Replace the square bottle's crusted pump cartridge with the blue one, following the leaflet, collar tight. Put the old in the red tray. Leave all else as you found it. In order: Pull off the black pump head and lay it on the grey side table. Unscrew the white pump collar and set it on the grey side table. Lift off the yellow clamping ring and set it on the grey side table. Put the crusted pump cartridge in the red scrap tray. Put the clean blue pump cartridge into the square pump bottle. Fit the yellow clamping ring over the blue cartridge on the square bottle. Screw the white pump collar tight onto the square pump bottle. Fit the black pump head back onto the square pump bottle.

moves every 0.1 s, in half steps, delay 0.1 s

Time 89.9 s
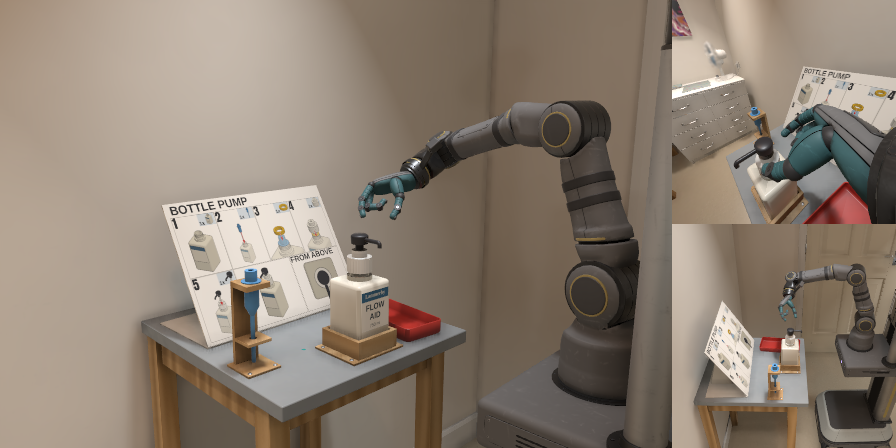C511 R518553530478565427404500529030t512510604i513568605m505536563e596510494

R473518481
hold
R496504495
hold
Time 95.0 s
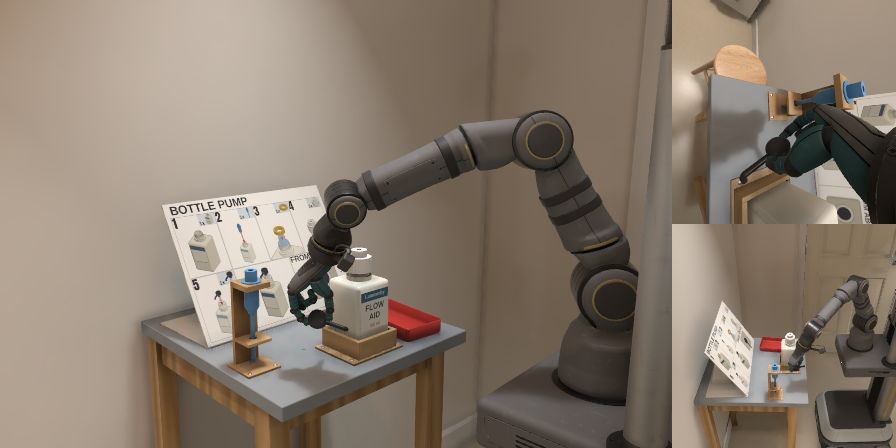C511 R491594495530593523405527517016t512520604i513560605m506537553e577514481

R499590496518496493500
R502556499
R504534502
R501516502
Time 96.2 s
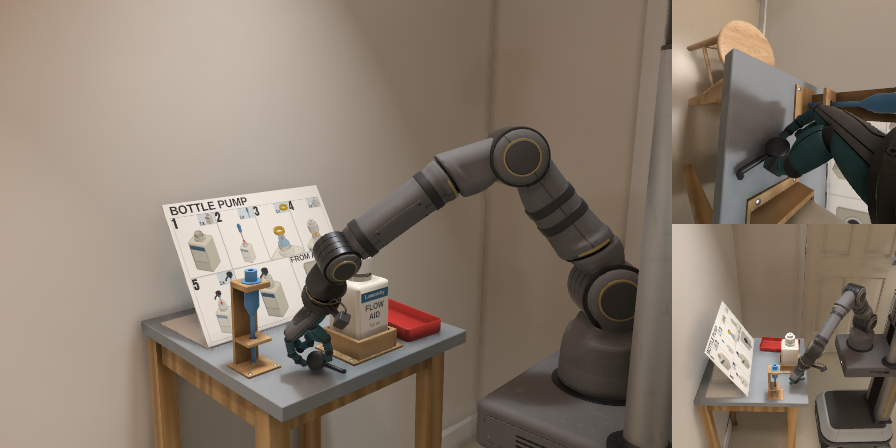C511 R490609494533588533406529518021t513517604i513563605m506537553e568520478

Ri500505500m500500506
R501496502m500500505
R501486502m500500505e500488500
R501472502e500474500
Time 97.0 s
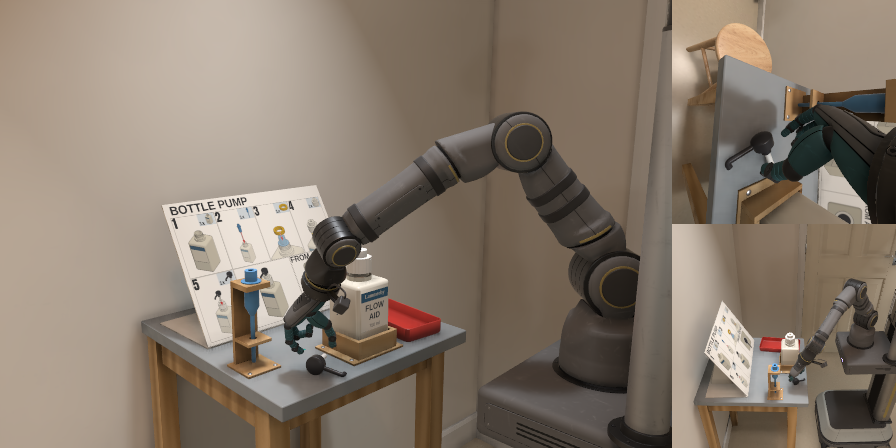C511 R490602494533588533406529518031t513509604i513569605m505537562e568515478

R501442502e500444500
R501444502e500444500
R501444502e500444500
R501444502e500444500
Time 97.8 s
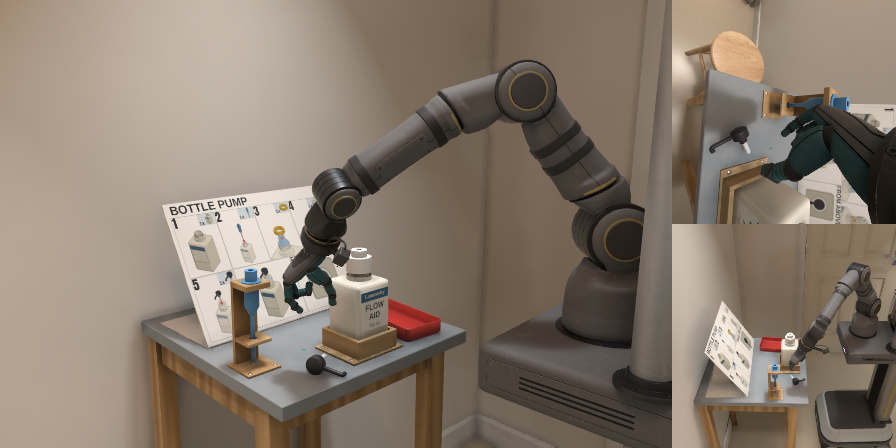C511 R490583494533588533406529518031t512509604i513569605m505537562e568496478

hold
hold
hold
hold
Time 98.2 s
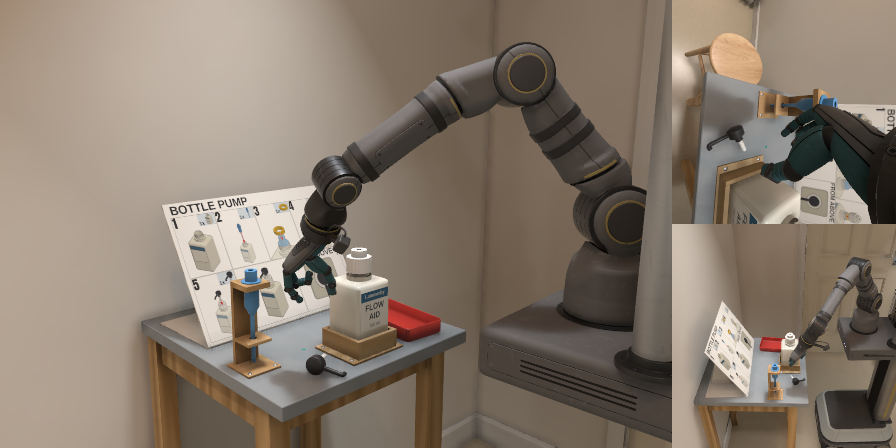C511 R490580494533588533406529518031t512509604i513569605m505537562e568490478

hold
Rt500499500i500502500m500500501
Rt500494501i501507501m499501511
Rt500488501i503512501m498511529
Rt500483499i504513500m498537539
Rt500486498i504513498m499545530
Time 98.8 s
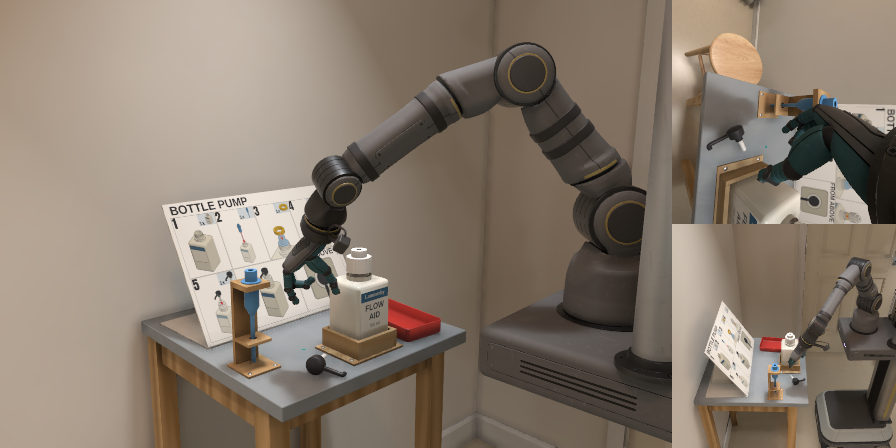C511 R490580494533588533406529518047t512501605i514579606m504541583e568490478

Rm500541513
Rm500521502
Rm500511500
hold
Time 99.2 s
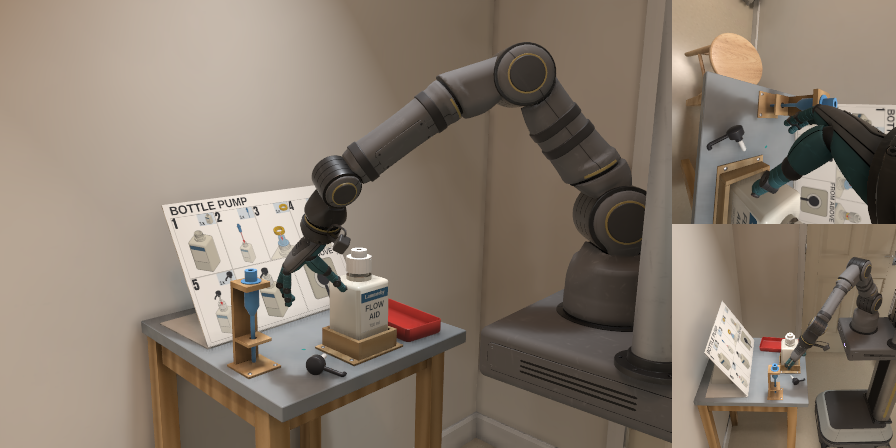C511 R490580494533588533406529518081t512490603i518589604m503586605e568490478

hold
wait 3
R506488510501508502500t500508501i500493501m500496500
R514476520503518503500t500514501i500487501m500490500
R528454539504538507500t500511501i500487501m500489500
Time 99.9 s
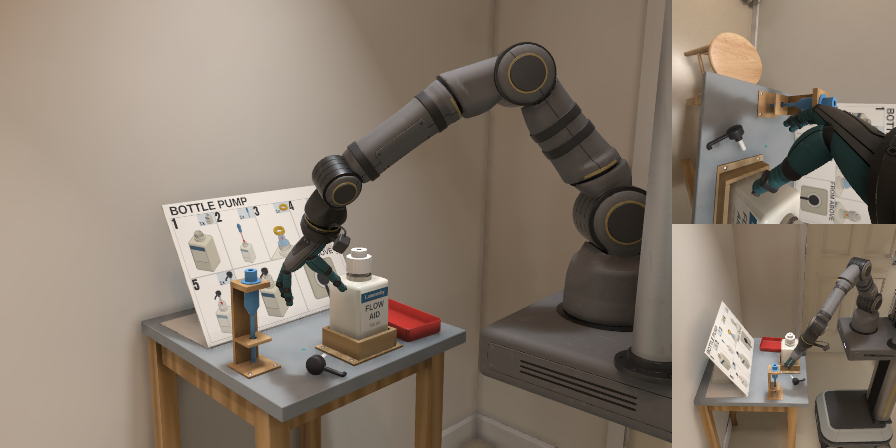C511 R491579495534588532406528520080t512494604i517585605m503588605e568490478

R538438554507560512500i500495500m500489500
R545426566513586518500t500504500i500497500m500495500
R548424569515606521500t500501500i500501500m500499500
R545428566518620524500t501508500i500495500m500499500
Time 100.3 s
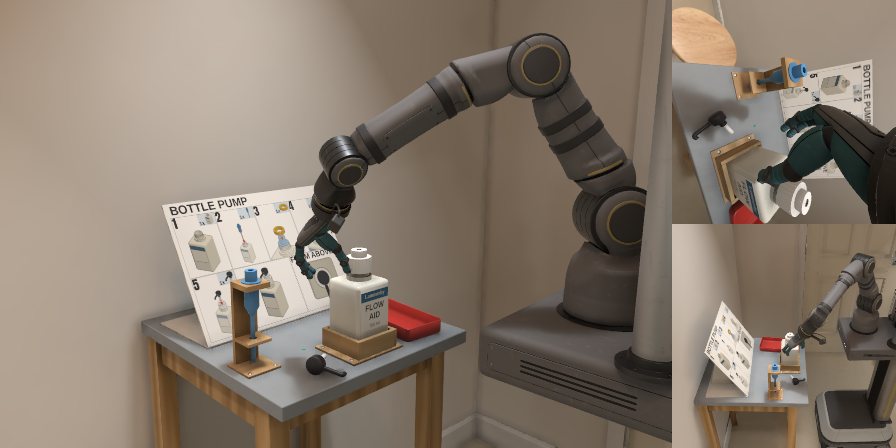C511 R497570503537590524417521552060t512503604i517576605m503576605e572487477

R541438562519628526500t500501500i500499500m500498500
R538448554521630525500t500507500i500496500m500497500
R534456550521632525500t500498500i500501500m500498500
R533462545521632525500
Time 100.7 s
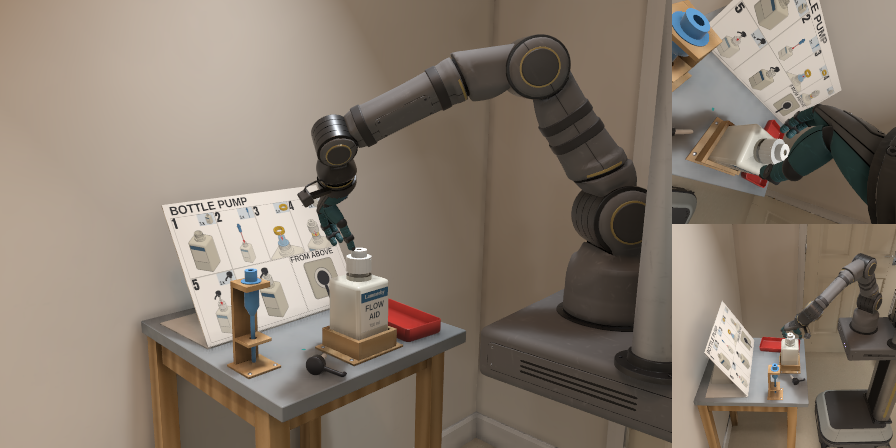C511 R503560512535593507469505595053t513508605i517573605m503574605e572487476

R533470543519632526500
R533478540519630526500
R531488537519630526500
R527504532519630526500
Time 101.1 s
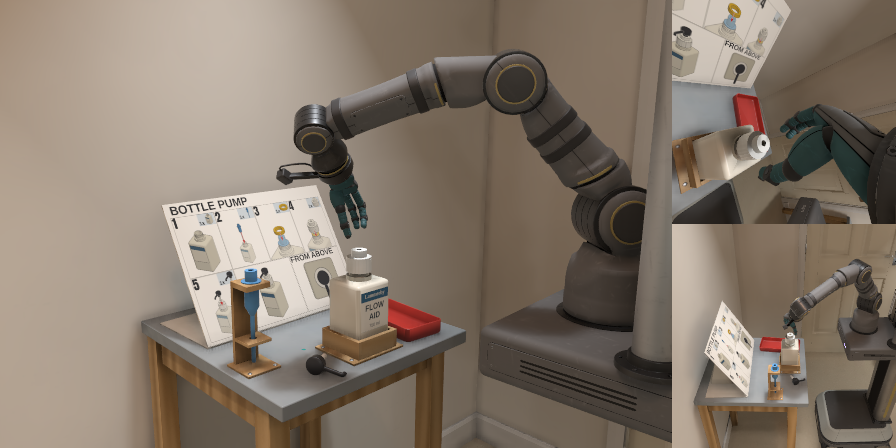C511 R508555518521598496541495591056t513505605i517574605m503574605e565492477

R522522526518628524500
R518540519518614521500
R512552511514594517500
R507556505510562512500
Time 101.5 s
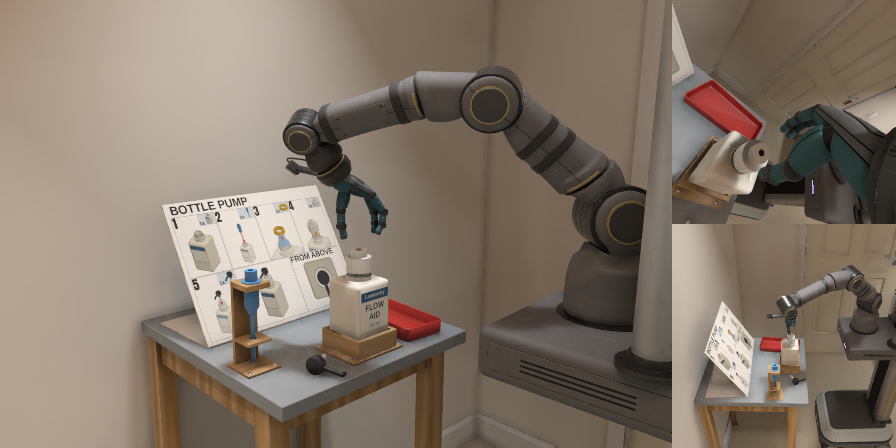C511 R511559522505600497590497544057t513505605i517574605m503574605e559499481

R505556503504534507500
R503550503501514504500
R501544502t500502500i500498500m500497500
R501530502t500508500i500492500m500492500
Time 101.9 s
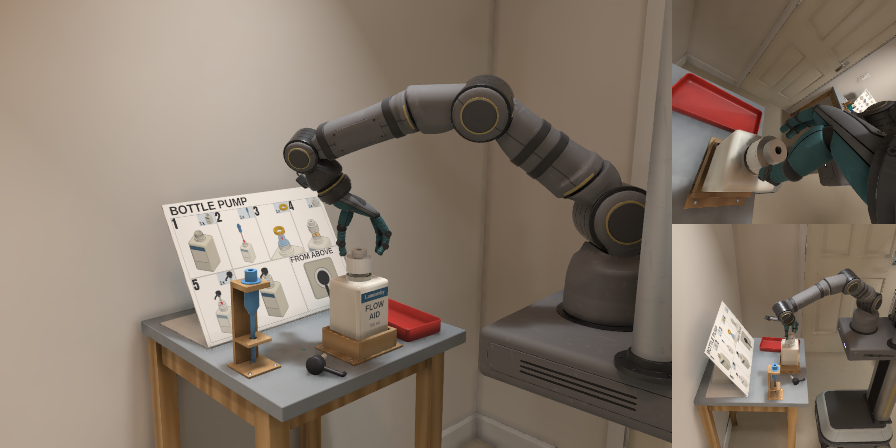C511 R511568522500600500597500523056t513505605i517574605m503574605e556502483

R501518502500500500500t500512500i500489500m500488500
Rt500503500i500492500m500493500
Rt500505500i500500499m500501500
Rt501514498i500496499m500501499
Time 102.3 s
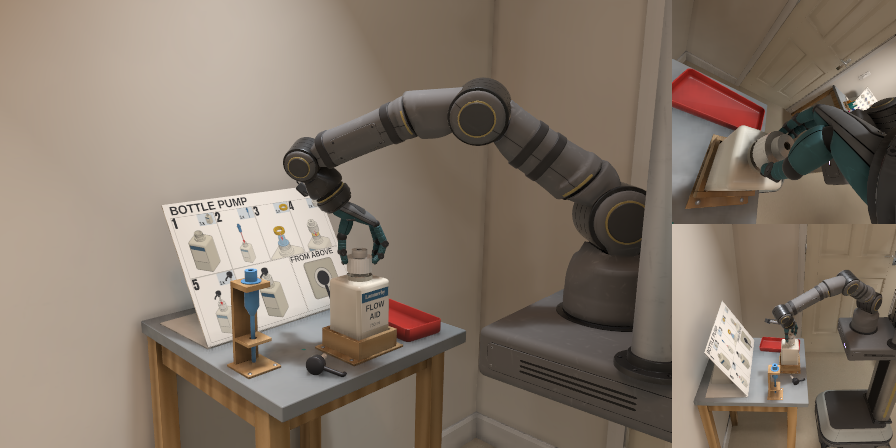C511 R511571522500600500597500523043t513509605i517565606m503565606e555503483

Rt502525495i500489498m500496498
Rt502526495i500488498
Rt502528493i499482497m500489498
Ri499482496
Rt502528493
R503500500500490500500
R501500502500476500500t502529492
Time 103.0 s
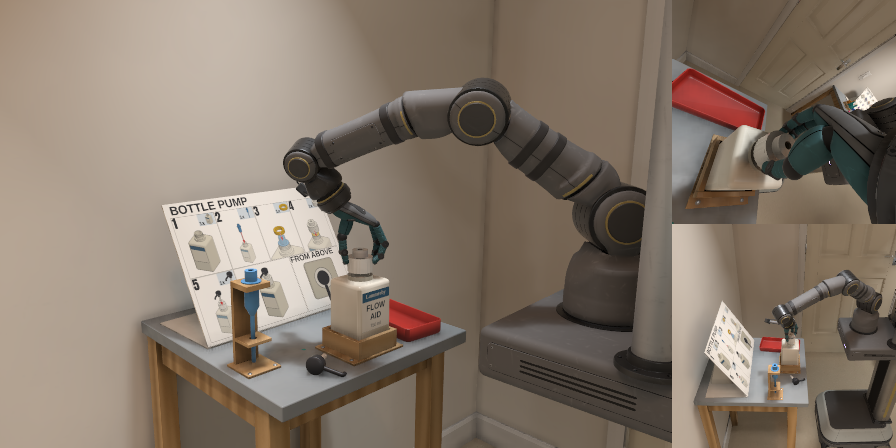C511 R511571522500600500597500523040t513512605i518564605m503564605e555503483

R501500502500452500500
R498498501500426500500
R498498501500400500500
R498498501500380500500t495528492
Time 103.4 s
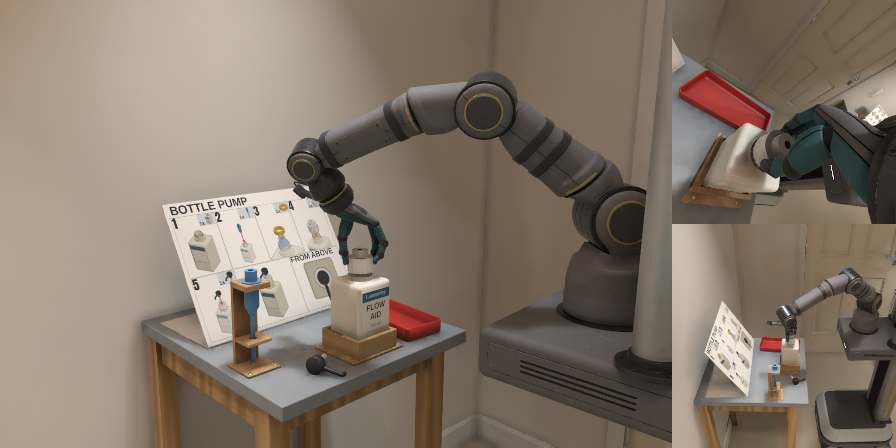C511 R511571522500600500591500542039t518513605i517565605m502563605e558500480

R498498501500366500500
R497498500500360500500t493528493i501482496m502492498
R499498498500358500500
R499498496500358500500
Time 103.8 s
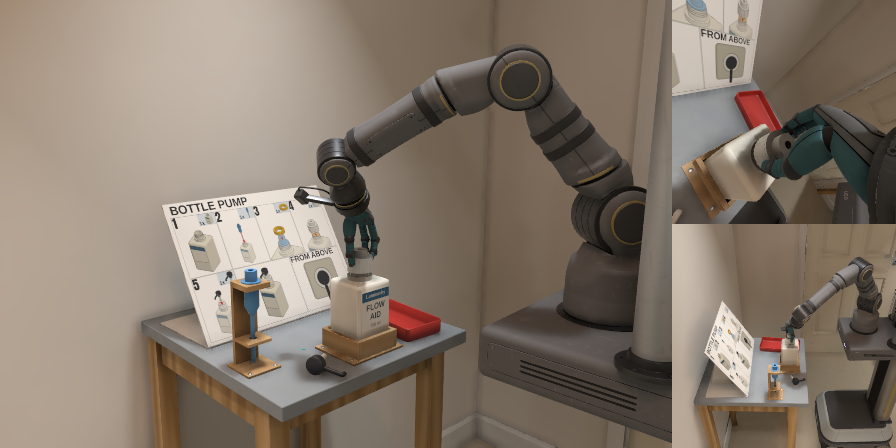C511 R511571522500600500542500591039t513513604i518565605m503565605e569489476

R502498496498360501500
R503500495498360501500t503527493m500489497
R503500495498372501500
R505500496498394501500
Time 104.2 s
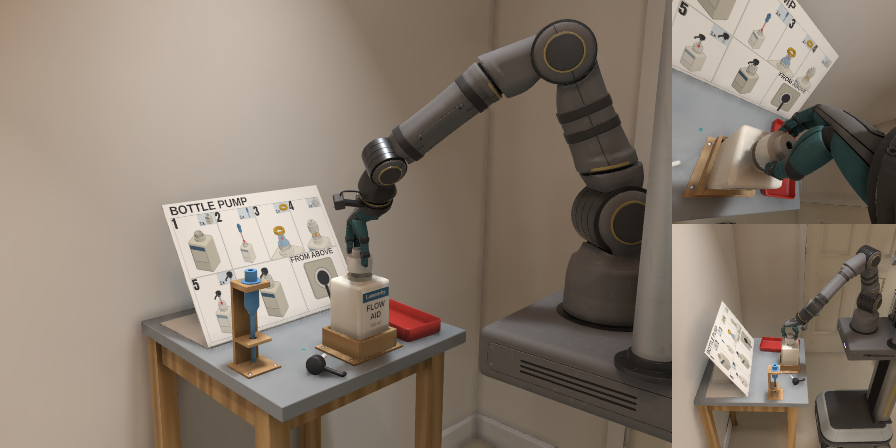C511 R510571521501600500466501594039t509513604i519565605m503566605e585481478

R503500497498416501500
R503500497498430501500
R502500499500436500500t505527493m501488497
R503500500500440500500e515500534
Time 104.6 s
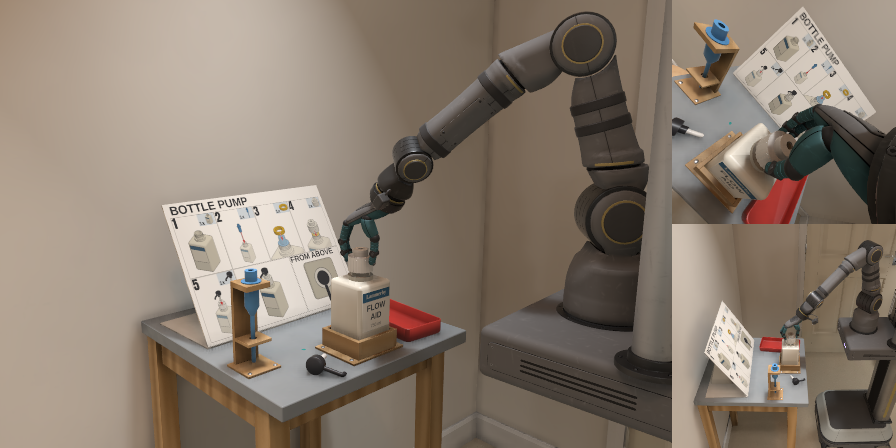C511 R511571521500600500422501562039t509514604i519565605m503566605e592479481

R503500500500442500500
R503500500497442500500
R502500499497440500500
R502500499496428501500
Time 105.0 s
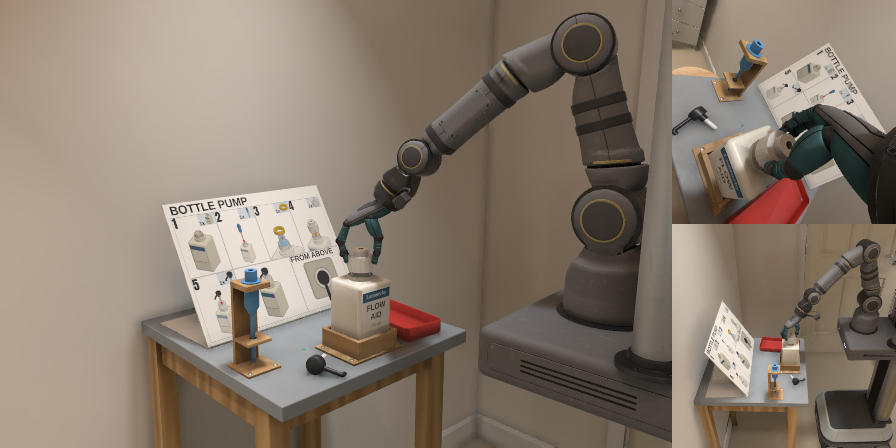C511 R511571521501600501406500533039t511513604i519565605m503566605e594479486

R502500499496404501500t505527493i498482496
R502500499496380501500
R503498497496366501500
R504498499496360501500
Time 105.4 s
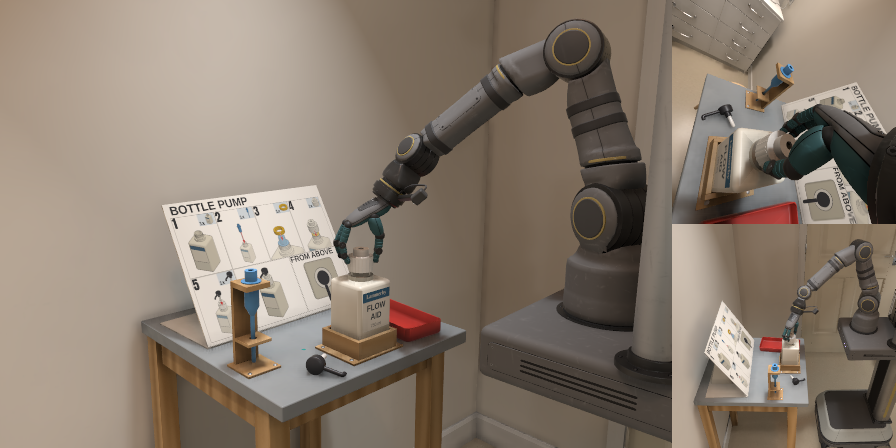C511 R511571521501600502401501486039t512513604i517565605m503565605e595482495

R504498499496358498500
R504500502496362498500
R504500502496372498500
R503500503496392498500
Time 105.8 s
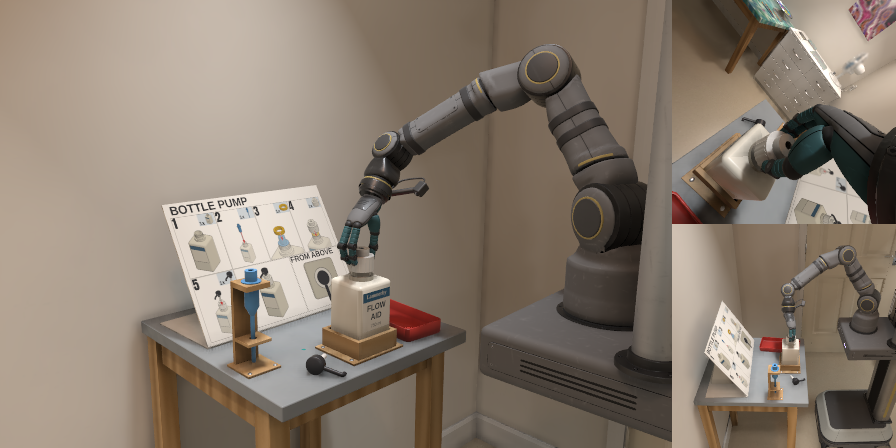C511 R512570521500600501440501420039t514513605i517564605m503564605e589491511

R504500502499414498500
R504500502499440498500t500516497i500490498m501495499
R504500502499464498500t500501500i500499500m500499500
Rt500499500i500501500m500501500
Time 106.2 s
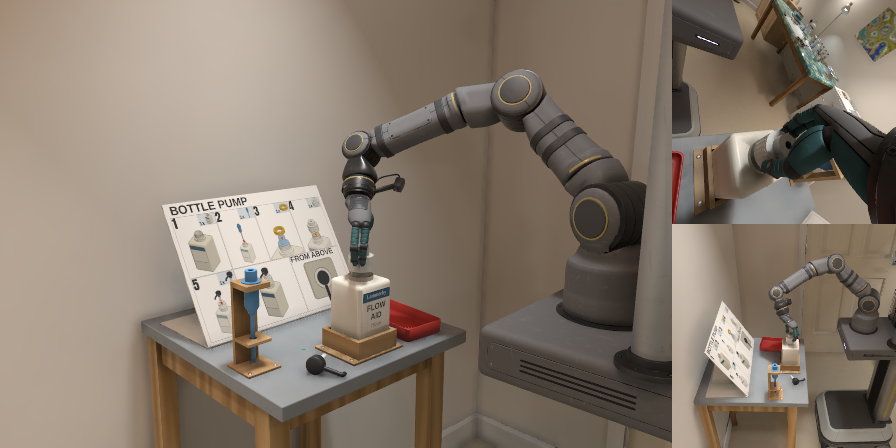C511 R512570521500600501489501401040t514512605i517564605m503565605e580500518

Rt501499500i500502500m500502500
R503500500497506500500t501500500i500503500m500503500
R502498499497524500500t501499500i500503500m500503500
R502498499500548500500t500494500i500507500m500506500
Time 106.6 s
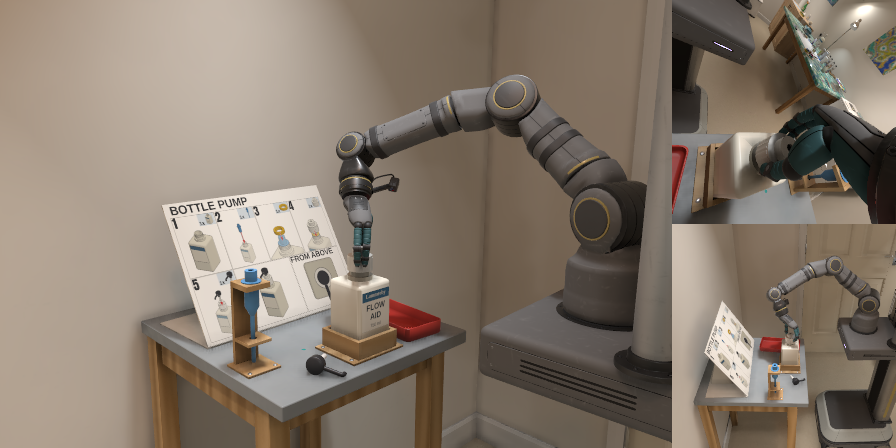C511 R512571521500600500496500400045t514509605i517566605m503567605e579502518

R500498500500574500500t499494500i501505500
R499498498500596500500t499497500
R499498498500616500500t499500500
R499498498500630500500t499502500
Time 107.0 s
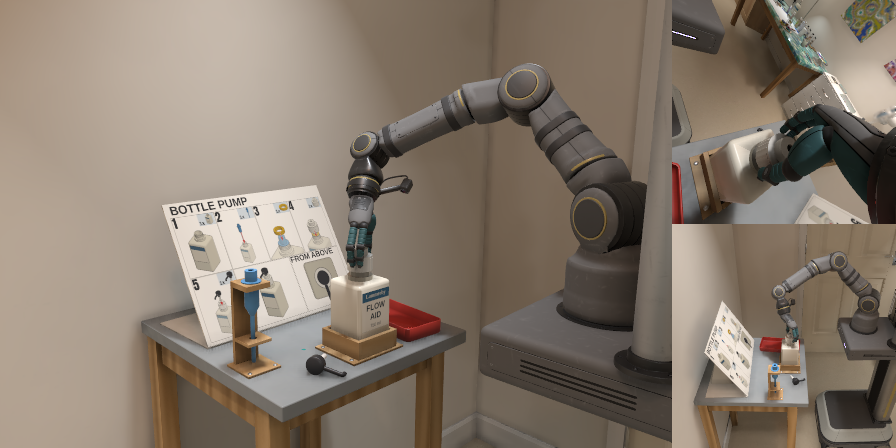C511 R512571521500600500463500407056t513504605i517572605m503572605e585496516

R499498498500638500500
R498500501500640500500
R497500503500640500500
R498500504500630500500
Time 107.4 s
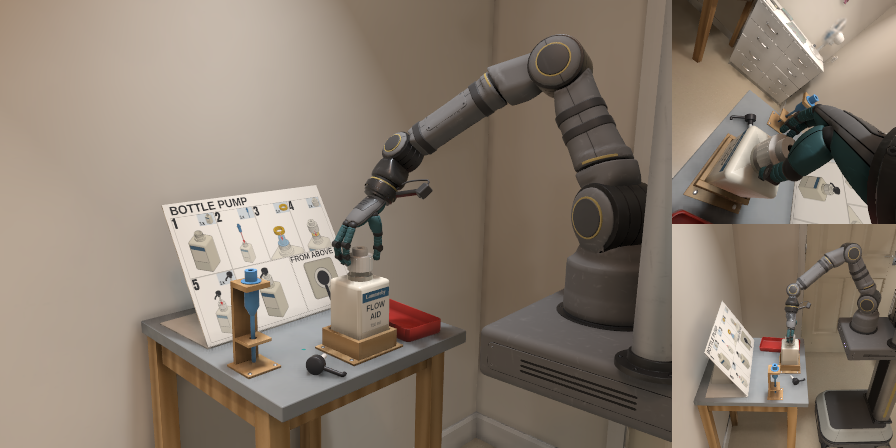C511 R511570520501600500410501456054t513506605i518572605m503572605e593485503

R500498503501608502500
R498498501501584502500
R497498503501570502500
R496498501501564502500
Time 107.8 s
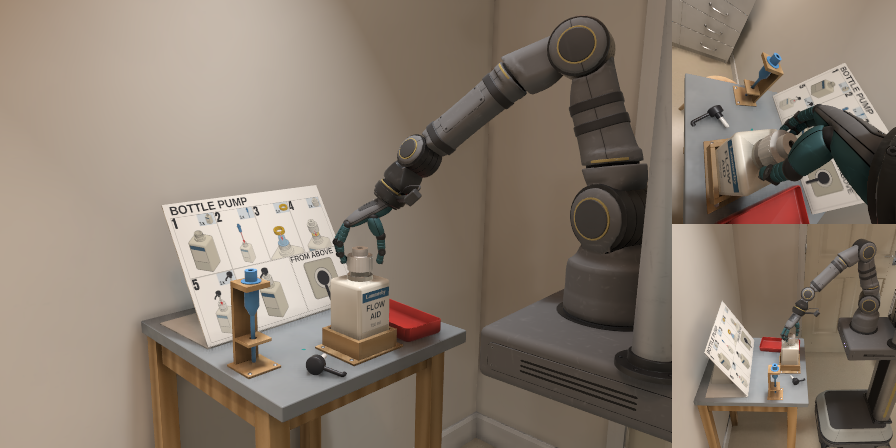C511 R511571520501600499402501520054t513506605i518572605m503572605e595480489

R496498501501564502500
R497496500501564502500e483498462
R498498504500564500500
R498496504500564500500
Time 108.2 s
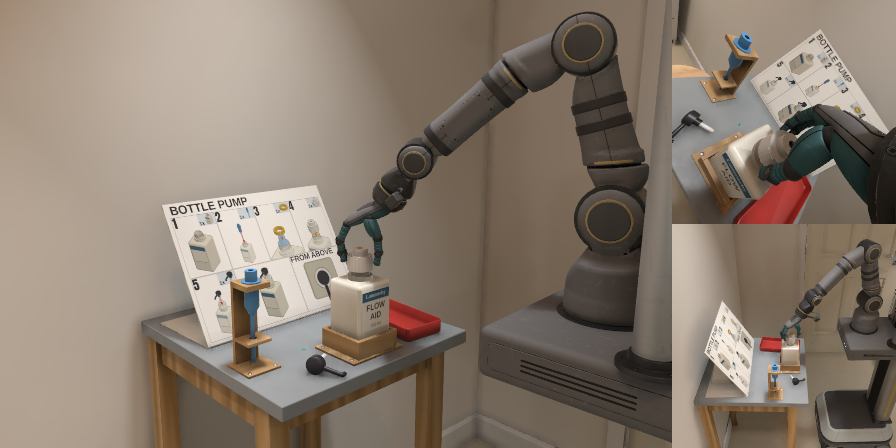C511 R511571520501600499415501553054t513506605i518572605m503572605e593479483

R498498507500580500500e468508472
R498498507503604500500
R498498507503624500500
R498496507503638500500
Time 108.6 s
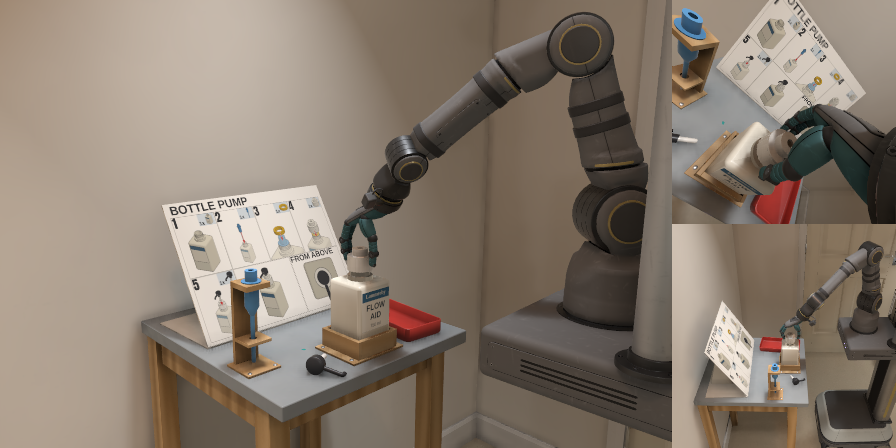C511 R511571521501600498444502583054t513506605i518572605m503572605e588480478

R500498506503642500500
R503500503502642499500
R503502500502642499500
R504502502499640498500
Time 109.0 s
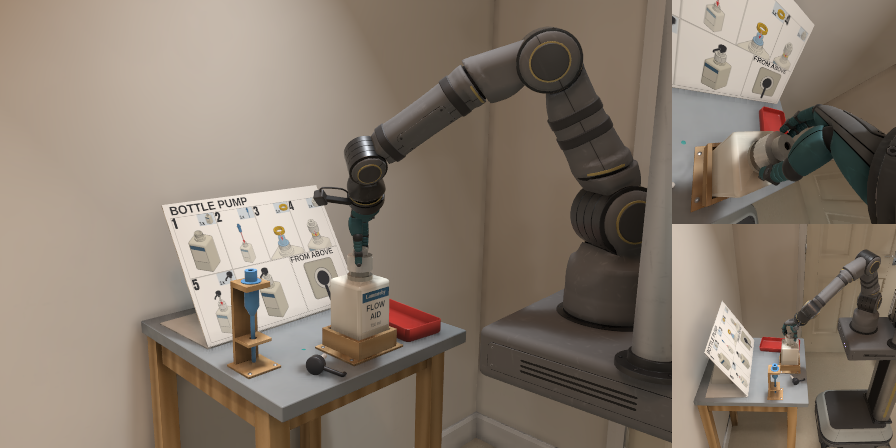C511 R511570522500600500517500598054t513506605i518572605m503572605e575486474

R503502500499634498500
R503502500499624498500
R503502500499604498500
R504502502497582500500i500499500m501499500
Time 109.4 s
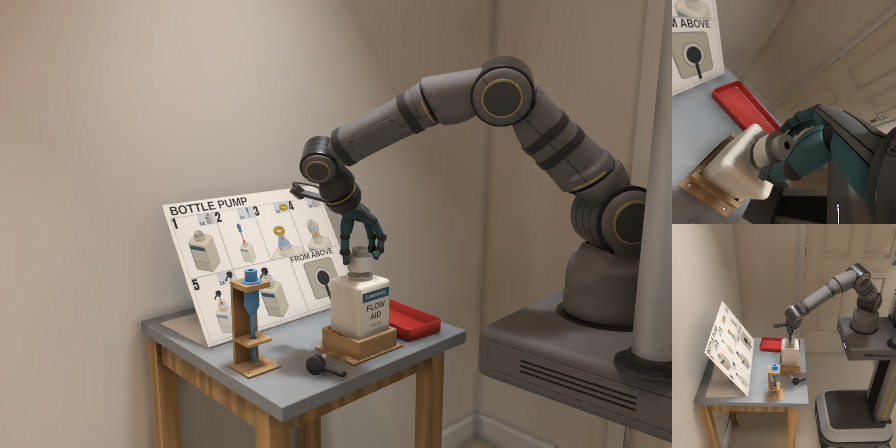C511 R511570522500600500580500559054t513506605i518572605m503572605e560497476

R504502502497554500500t500505500i500493500m501494500
R504500502498530501500t500511500i500488500m500488500
R501500502500514500500t500511500i500494500
Rt500499500i500495500m500495500
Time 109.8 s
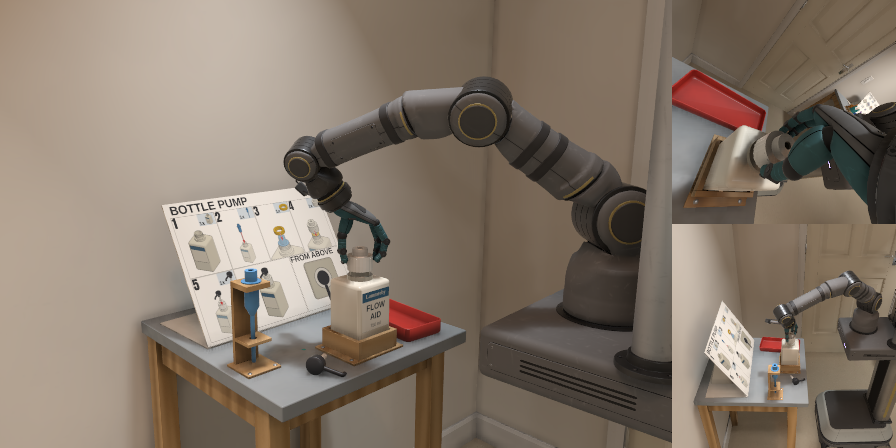C511 R511571522500600500597500525045t513509605i518566605m504567605e555504480

Rt501505499m500499499
Rt501516497i499490498m500496498
Rt502527494i499484496m500492497
Rt502527494i499483496m501491498
Rt503528494i499481496m501489498
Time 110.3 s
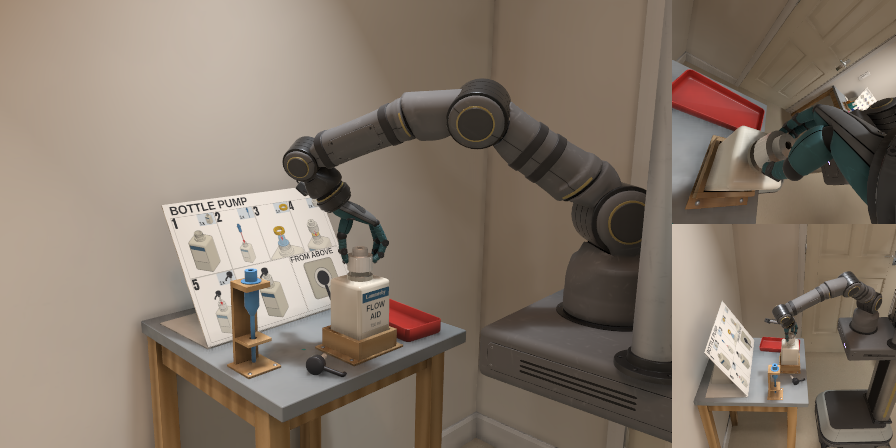C511 R511571522500600500597500523040t512511604i518564605m503563605e554504480

hold
R503498500500496500500t503528493
R501498502500482500500
R500498500500462500500
R498498501498436501500
R498498501498412501500
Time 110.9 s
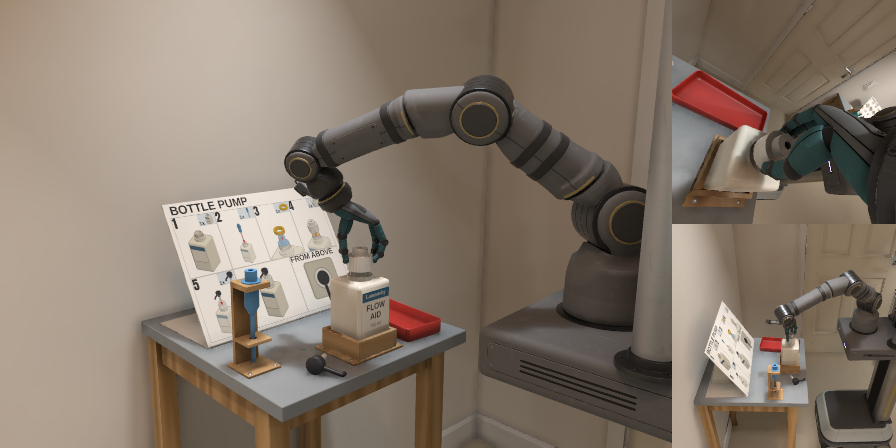C511 R511571522500600500594500534039t513512605i517564605m503563606e555503479

R498498501498388501500
R497498500500372500500
R497498497500362500500
R497498497500360500500
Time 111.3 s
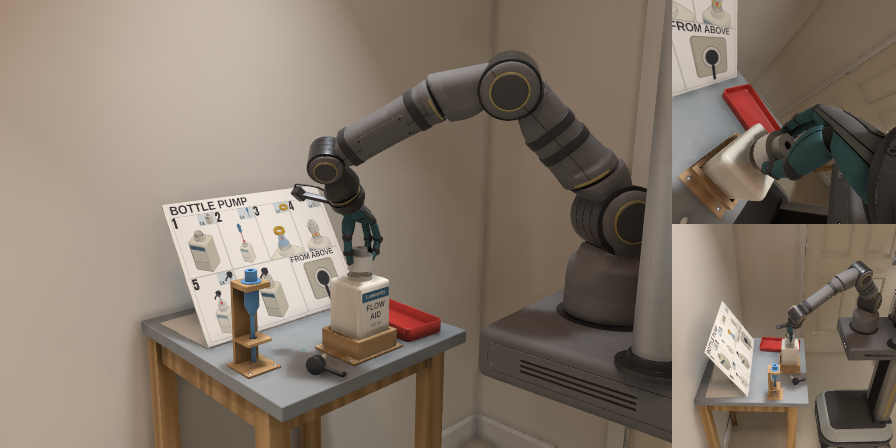C511 R511570522500600500558500582039t514512605i517564605m503563606e564494475

R499498496498358501500t500528493i500481495
R500498494498358501500
R500498494498358501500
R502498493498364501500
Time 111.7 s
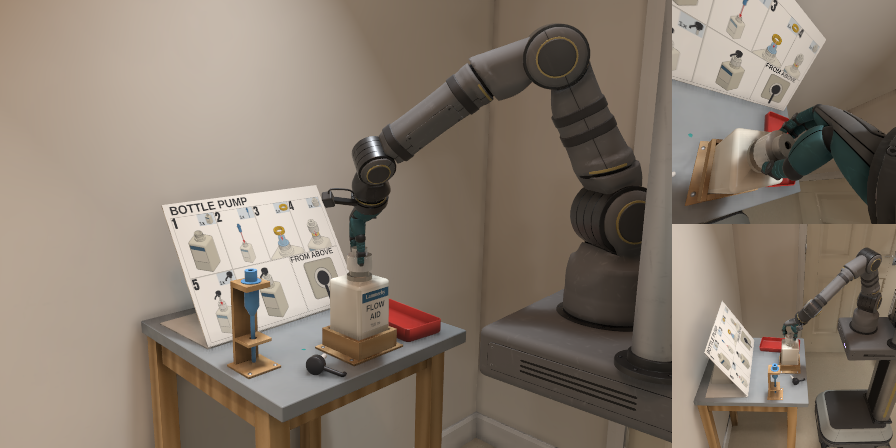C511 R510570522501600500483500599039t513512604i519564605m503564606e579483475

R502498493498384501500
R503500495498408501500
R502500496498426501500
R503500497498434501500
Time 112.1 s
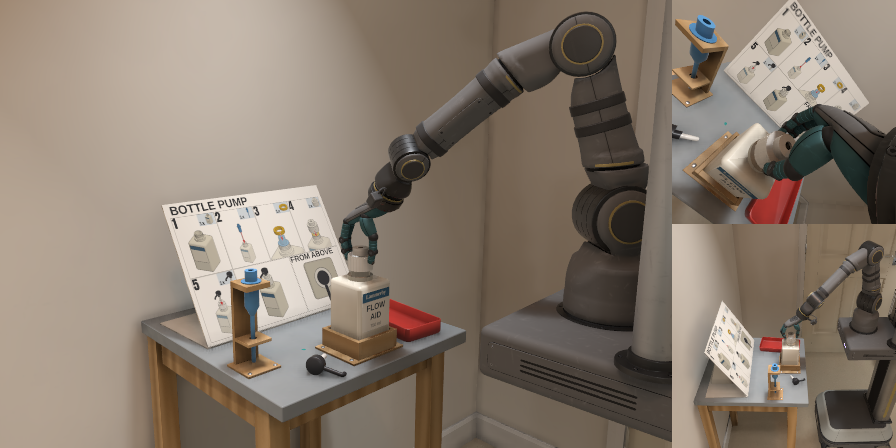C511 R511570521501600500428501569039t511512604i519564605m503564606e591479479

R503500497500438500500t504527493m501488496e517498533
R503500500500438500500
R503500500499438498500
R503500500497436500500
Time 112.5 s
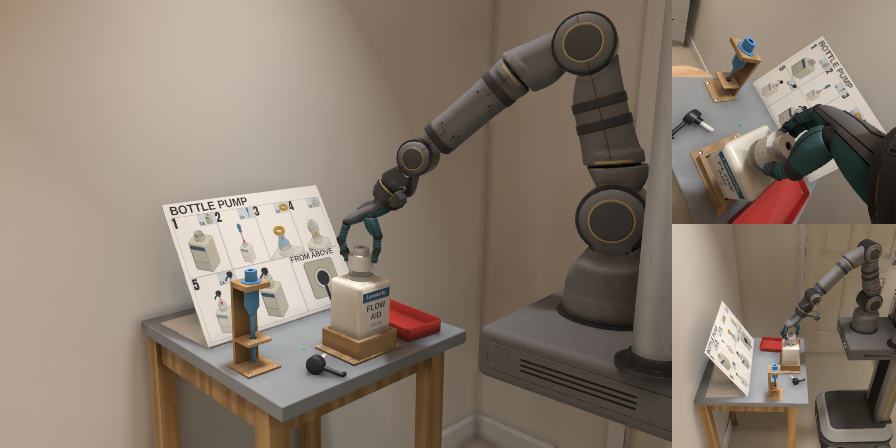C511 R511570521501600501408500540039t511512604i519564605m504564605e594479483

R502500499497428500500
R503500497496408501500
R504500499496384501500t504527493m500489497
R504500499496368501500
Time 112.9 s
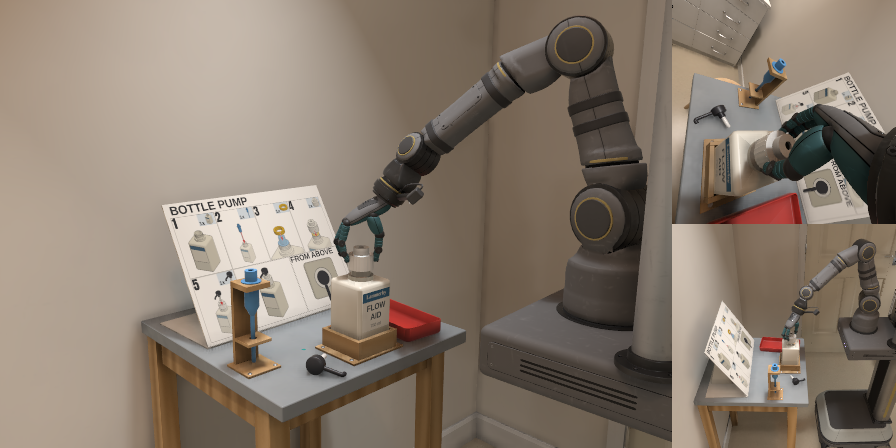C511 R511570520501600501400501498039t512512604i519563605m504564605e594480490

R506500500496360501500
R506500500497358500500
R505500503497360500500
R507500505499370498500
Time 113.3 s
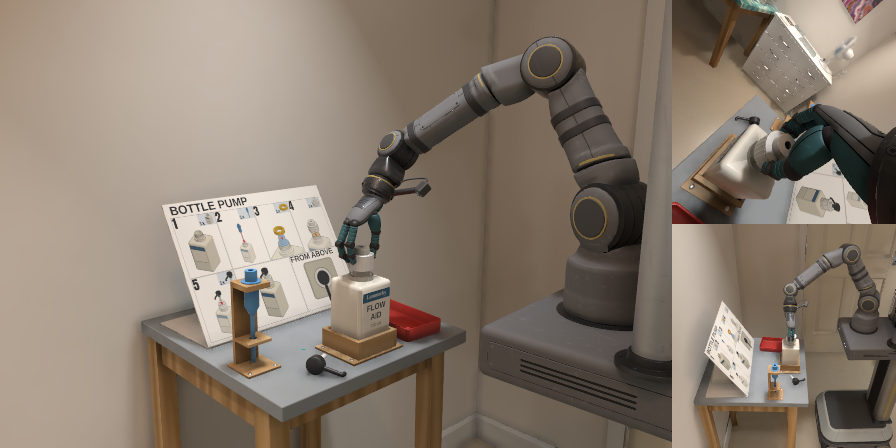C511 R511570520500600501429500429039t513512604i518563605m503563605e590486504

R505500506499386498500
R505500506499410498500
R505500503499434498500t502519497i499488498m501493499
R504500502499460498500t500504500i500497500m500498500
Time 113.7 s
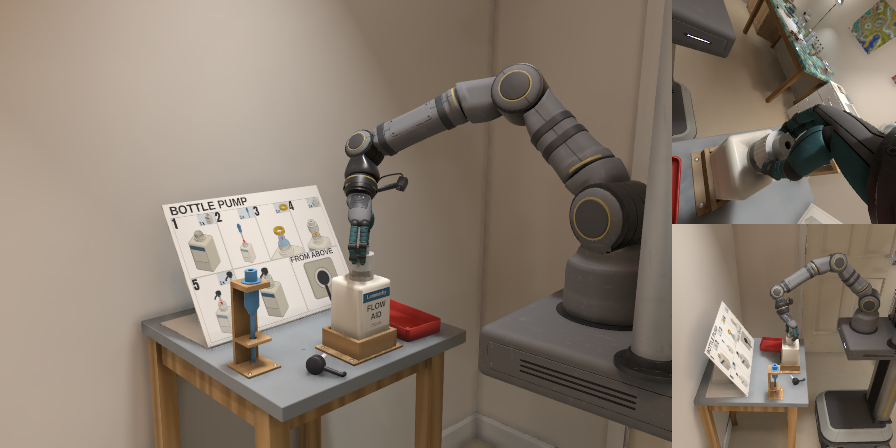C511 R512570521500600500484500401039t513512604i518563605m503563605e581497514

Rt500499500i500501500m500501500
Rt500499500i500501500m500501500
R504500502500504500500t501499500i500502500m500502500
R501498502500520500500t501499500i500503500m500502500
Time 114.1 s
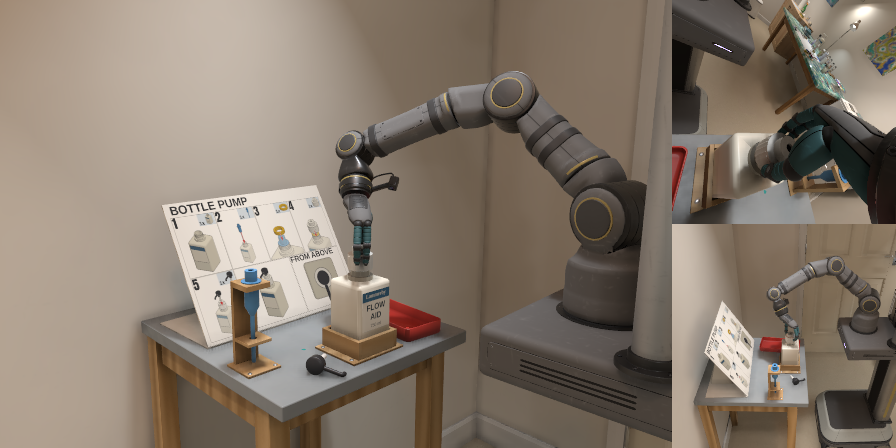C511 R512570521500600500497500400044t512509605i518564605m503565605e577500516

R500498500500542500500t501495500i500507500m500507500
R500498500500568500500i500507500
R500498497500592500500t500498500m501505500
R499498498500614500500
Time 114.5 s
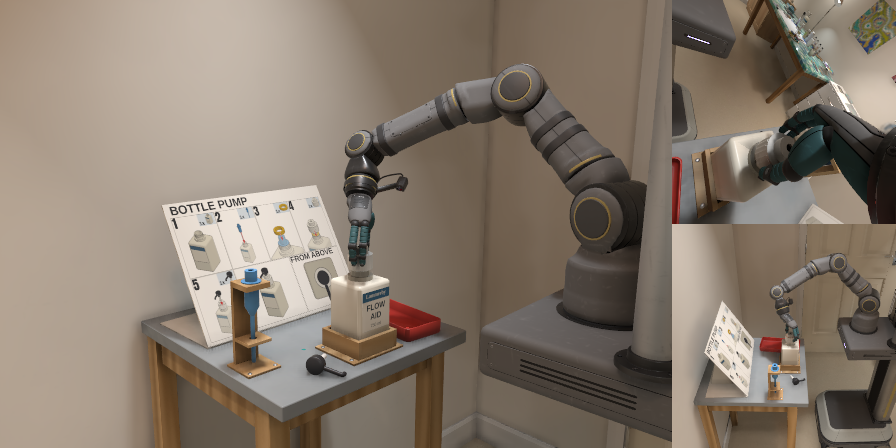C511 R512570521500600500473500404054t513505605i518571606m503571605e580497515

R499498498500630500500t500501500
R497500500500638500500
R498500501500640500500
R498500501500640500500
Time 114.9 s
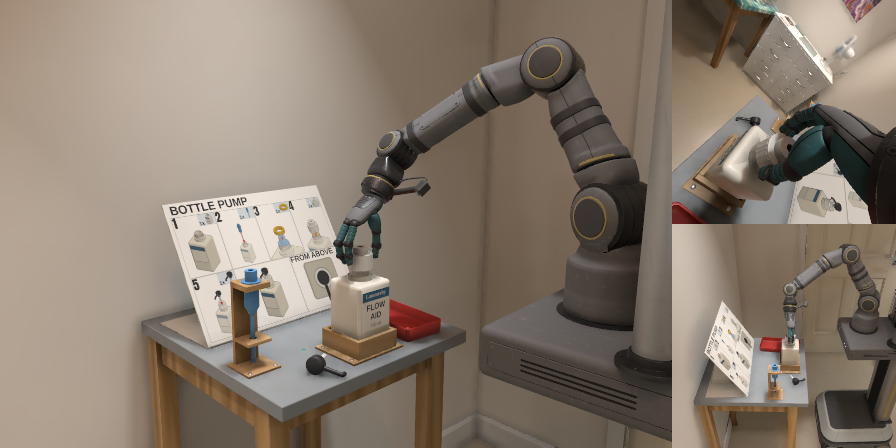C511 R511570520501600500417501445055t513505605i518573605m504572605e590487505

R500500503501632502500
R500498503501612502500
R498498501501588502500
R496496501501570502500
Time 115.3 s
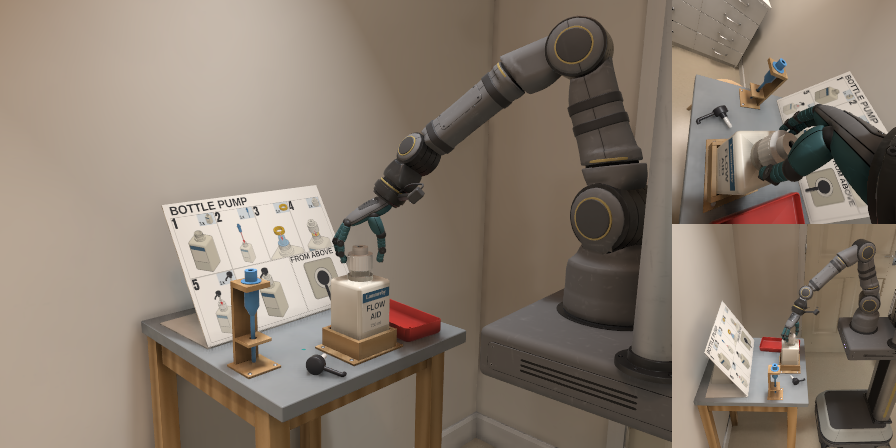C511 R511570520501600499401501513055t513505605i518573605m504572605e594480490

R496498501501562502500e492496457
R496498501501562502500
R497498500500564500500
R497498503500566500500e485502466
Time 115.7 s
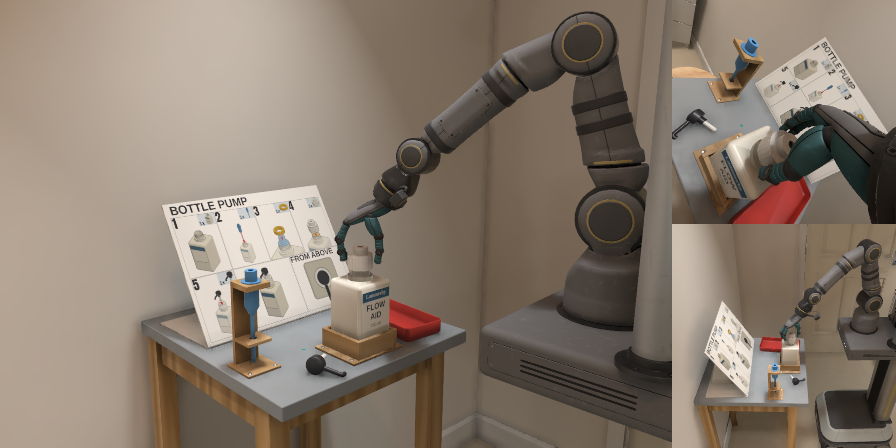C511 R511570520501600500411501546055t513505605i518573605m504572605e594479483

R500498506501566502500
R498498507501574502500
R498496507503596500500e456510466
R498496507503618500500
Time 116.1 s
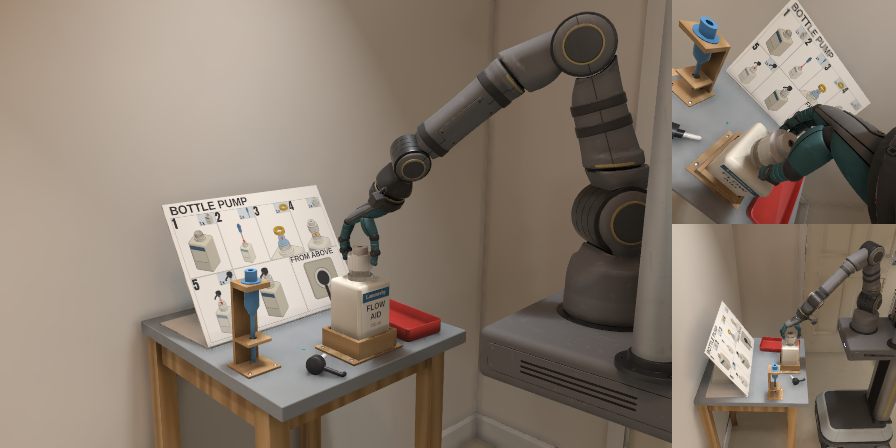C511 R511570521500600499435501576055t513505605i518573605m504572605e591480479

R498498507503634500500
R500498506503640500500
R501500504502642499500
R503502503500642500500
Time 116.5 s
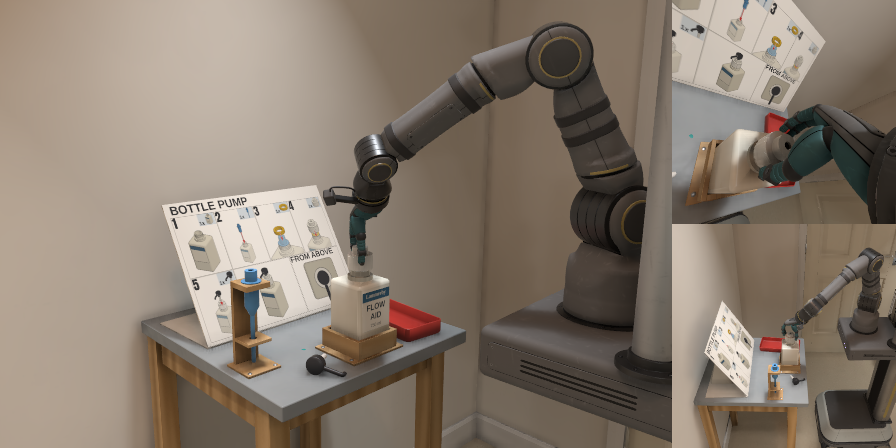C511 R511569522500600500502500600055t513505605i518573605m504572605e580483473

R503502500499642498500
R503502500499636498500
R504502499499626498500
R504502499499610498500
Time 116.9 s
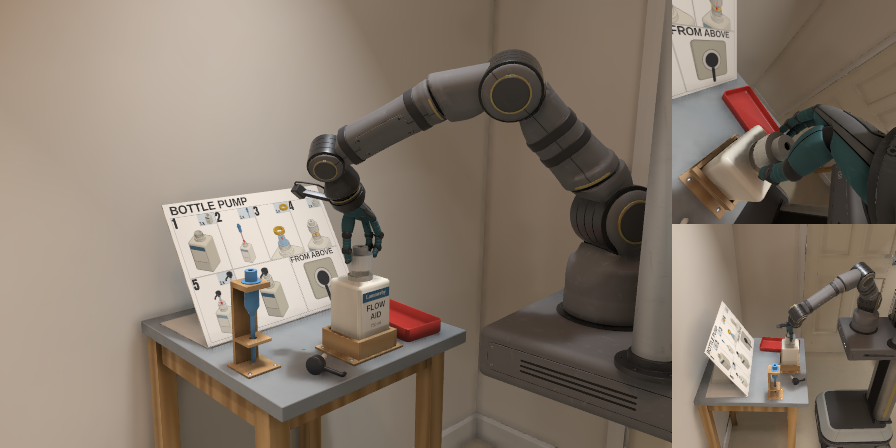C511 R511569522500600501572500570055t513505605i518573605m504572605e563494472

R504502502497588500500
R504502502497564500500t500504500i499496500m500495500
R503502503498538501500t500510500i499490500m500490500
Rt500512500i500489500m500489500
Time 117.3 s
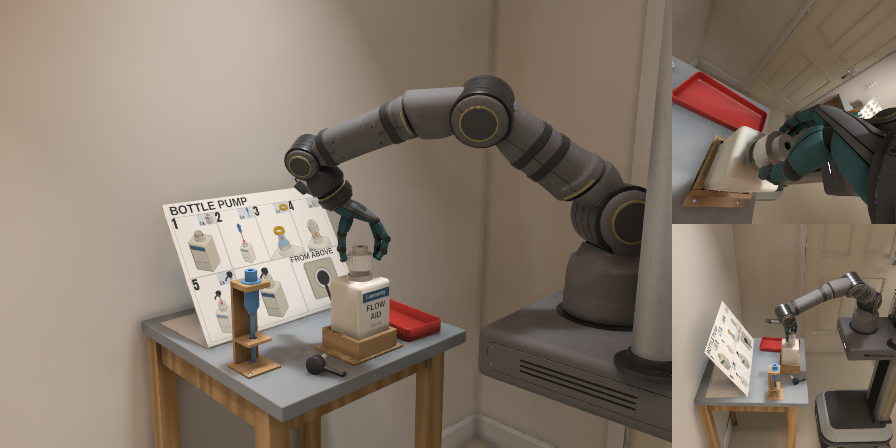C511 R511570522500600500596500528051t513507605i518571605m504570606e555503477

Rt500505500i500498500m500499500
Rt501514498i500495499m500499499
Rt502524495i499488498m500496498
Rt502526494i499485497m500493498
Rt503528493i499481496m500489498
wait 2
